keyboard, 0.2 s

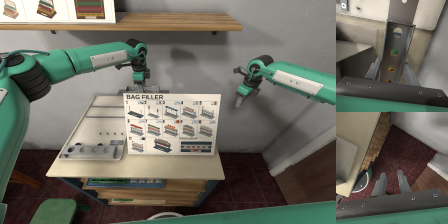R 370 470 511, 0 100 1, 80 0 60, 27. L -132 432 577, 0 100 0, 3 0 100, 50. Base. Camera 628, 0 72 69, 100 0 0

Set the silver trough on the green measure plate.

L> d42 w5 x10
